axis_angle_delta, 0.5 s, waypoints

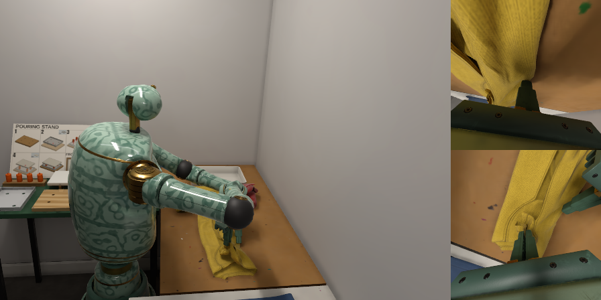R 393 -203 79, 1 0 -100, 87 50 1, 3. L 478 -130 20, -14 -58 -80, 97 -23 -1, 0. Base. Camera -102 -1266 878, 37 86 -34, 93 -37 7

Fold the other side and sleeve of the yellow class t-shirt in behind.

right position: -0.4 -0.4 0.5; rotation: -0.56 0.82 0.11 0.3; gripper: 0.0
left position: 0.1 0.1 -0.4; rotation: 0.88 -0.46 0.14 0.8
base: 0.0 0.0 0.0
